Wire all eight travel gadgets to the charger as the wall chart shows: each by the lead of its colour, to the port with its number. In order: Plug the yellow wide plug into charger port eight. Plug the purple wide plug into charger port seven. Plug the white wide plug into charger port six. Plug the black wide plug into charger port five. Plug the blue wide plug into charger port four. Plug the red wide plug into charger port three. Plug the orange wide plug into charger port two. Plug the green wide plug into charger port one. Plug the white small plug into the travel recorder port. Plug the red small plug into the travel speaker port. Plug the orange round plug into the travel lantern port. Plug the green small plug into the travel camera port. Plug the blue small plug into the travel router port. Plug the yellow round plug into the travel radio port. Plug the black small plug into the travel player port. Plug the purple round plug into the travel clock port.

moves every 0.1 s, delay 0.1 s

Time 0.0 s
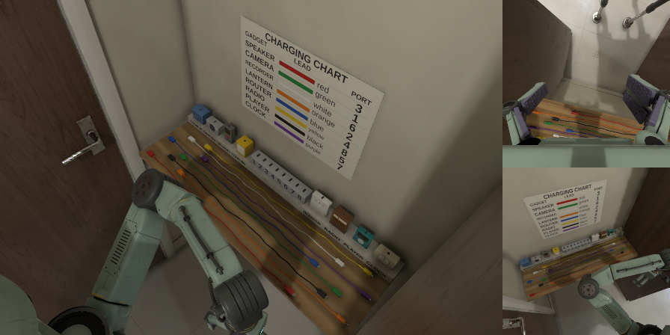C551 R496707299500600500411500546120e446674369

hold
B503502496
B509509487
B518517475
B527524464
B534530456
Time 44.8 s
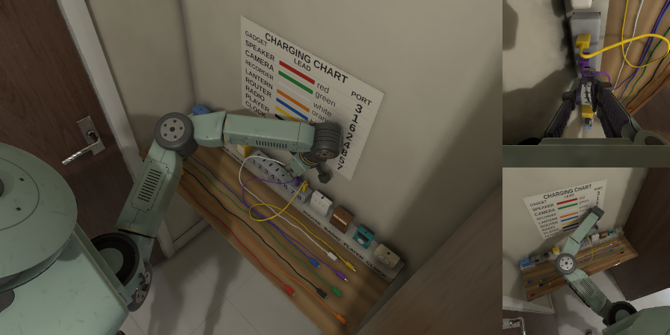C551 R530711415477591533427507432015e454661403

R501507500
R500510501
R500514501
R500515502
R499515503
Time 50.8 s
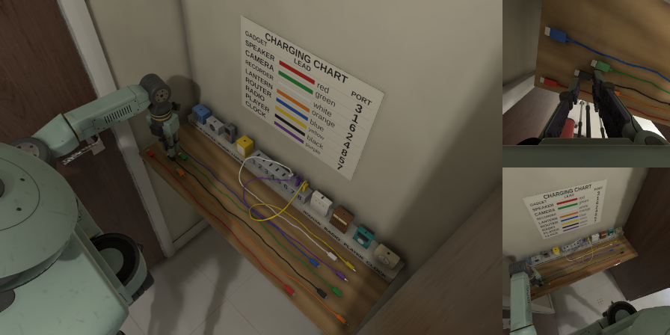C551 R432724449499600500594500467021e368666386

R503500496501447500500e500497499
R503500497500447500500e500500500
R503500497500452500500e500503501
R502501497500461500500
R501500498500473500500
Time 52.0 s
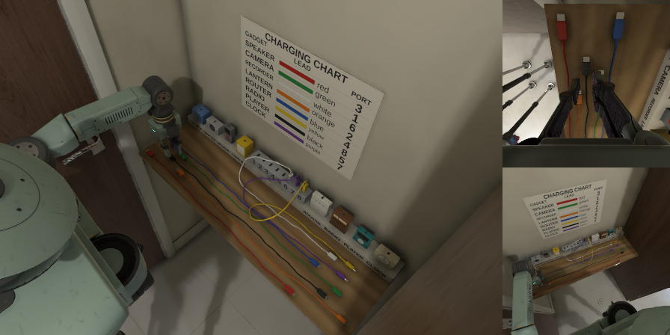C551 R434724447499600500571501571021e368665385

R500516499
R500518499500500499500
R500517500
R500514500
R500511500
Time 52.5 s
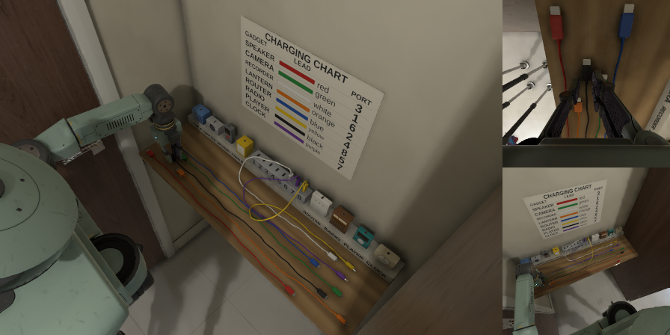C551 R434731447500600500571500571021e367668386

R500506500
R500501500500500500492
hold
hold
R500500500500500500495
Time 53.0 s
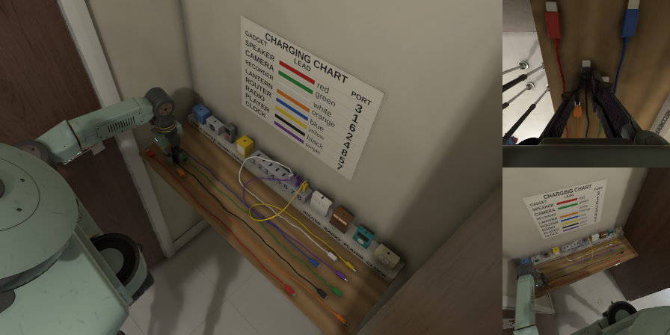C551 R434734447500600500571500571016e367670386

R500498500500501500500
R502490500500503500500
R505483499500506500500
R513486498499518500500
R522493498498530500500
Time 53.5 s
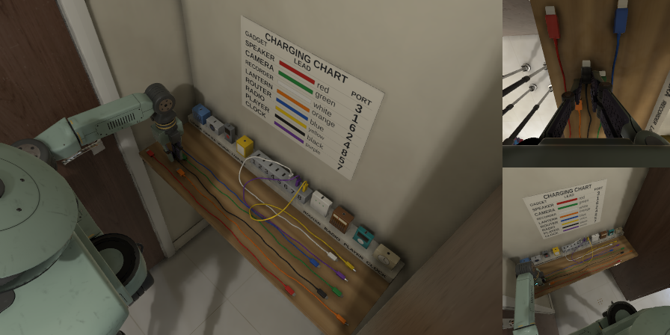C551 R435730446500600500576500565015e368668386

R525498498498536500500
R524500499498538500500
R523499501498539500500
R522499503498538500500
R523499505498537500500
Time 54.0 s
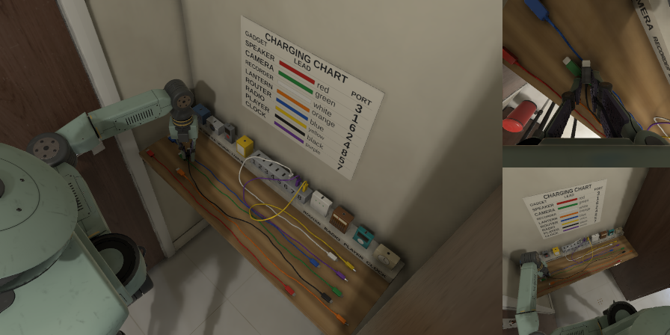C551 R448728446498600496600502500015e376671394

R524500507498538500500
R525499509498539500500
R524500509498535500500
R520504509499526500500
R515508508500515500500
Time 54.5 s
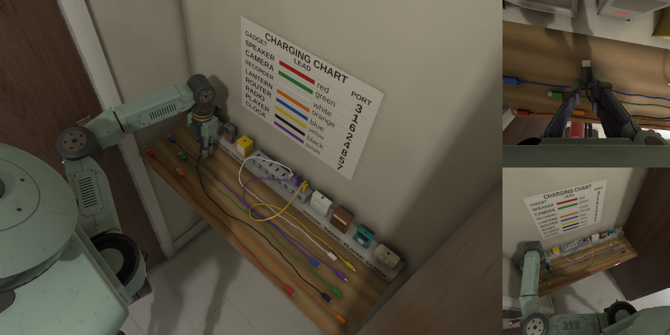C551 R461728451495600493577500437015e389675403

R508506505500507500500
hold
hold
hold
R504501503
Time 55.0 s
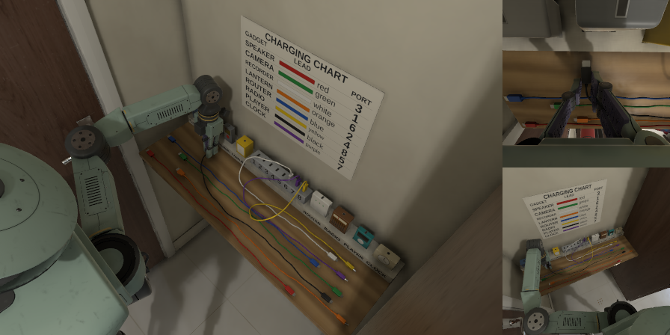C551 R464730453494600494571500430015e393676406

R507502506500501500500
R508502506
R505501505
R503498503
R502496502
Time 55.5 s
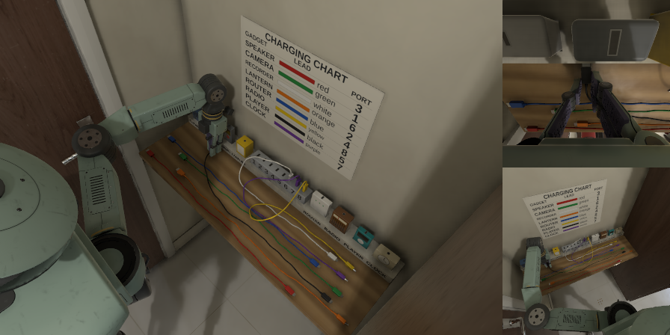C551 R467731455494600494570500429015e397677407

R502494502
R503492502501500498500
R503490503502500497500
R504489503503500497500
R505489504504500496500
